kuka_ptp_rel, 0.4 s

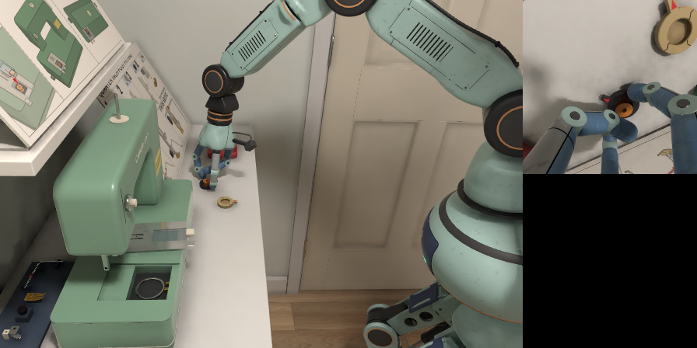R joints 6 46 82 11 41 -65, 576 -36 19, 7 11 -99, 63 77 12, 37, tips 0 19 117, 26 15 147, -26 15 147. Torso joints 260. Base. Camera 226 794 576, 22 -83 -52, -96 -29 5

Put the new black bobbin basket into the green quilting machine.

PTP_REL {A1 0.02, A2 0.08, A3 0.18, A4 0.06, A5 -0.25, A6 -0.10}
GRIP(34.6)
SET_thumb({thumb_x 0.0, thumb_y 0.3, thumb_z 1.5})
SET_index({index_x -3.2, index_y -2.0, index_z 1.0})
SET_middle({middle_x 3.1, middle_y -2.1, middle_z 1.1})
